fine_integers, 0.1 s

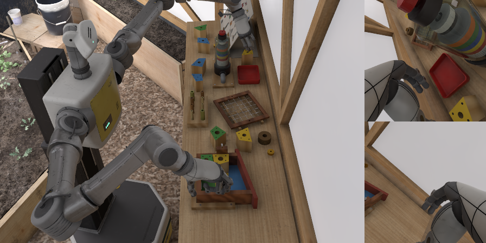R 612 -382 343, 0 0 -100, 94 34 0, 66, tips 12 10 134, 25 92 135, 7 92 135, -11 43 71. L 592 698 154, 37 29 -88, -31 93 18, 63, tips 12 -11 134, 26 -91 136, 7 -90 135, -11 -43 71. Base. Camera 779 -1051 1268, -23 69 -69, 97 25 -7
61221,-38184,34290,-17968,-25735,-21,6550,1197,1014,13376,2519,9185,13539,673,9183,13502,-1094,4347,7108,59245,69797,15372,-3673,26702,3418,6315,1211,-1106,13393,2591,-9061,13566,682,-9022,13547,-1073,-4316,7089,0,0,0

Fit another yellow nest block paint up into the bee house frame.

61246,-38178,34274,-17964,-25730,-15,6577,1150,978,13382,2516,9183,13542,671,9197,13505,-1093,4362,7079,59284,70708,12467,-3673,26615,3555,6335,1223,-1137,13391,2589,-9027,13566,679,-8989,13550,-1072,-4331,7049,-8,7,1
